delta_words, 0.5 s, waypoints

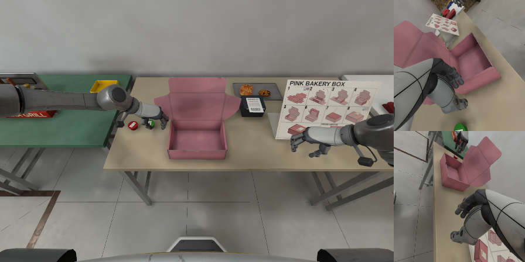R 407 557 336, 5 100 7, -82 0 57, 43, tips 14 21 134, 26 81 136, 7 81 135, -11 43 71. L -183 592 487, -2 99 15, -98 1 -21, 36, tips 14 -25 134, 26 -77 136, 7 -77 135, -11 -43 72. Base. Head 0 52. Camera 732, 0 79 61, 100 0 0

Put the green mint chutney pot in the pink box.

R right 0 open 1t500500500i500500500m500500500r500500500 L left 79 up 9 away 25 tipnear 1 ccw 22 tipright 1 open 12t499505500i500495500m500495500r500500500 B500500500
